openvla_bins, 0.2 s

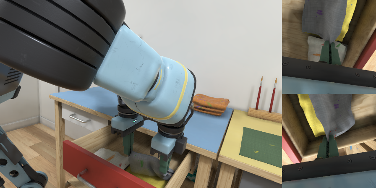R 67 210 486, -7 93 37, 55 -27 79, 4. L -42 182 556, -3 97 23, -54 18 -83, 3. Base. Camera 1058, 9 -97 -23

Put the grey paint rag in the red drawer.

124 137 125 117 126 133 6 124 137 124 124 126 130 0 128 128 128
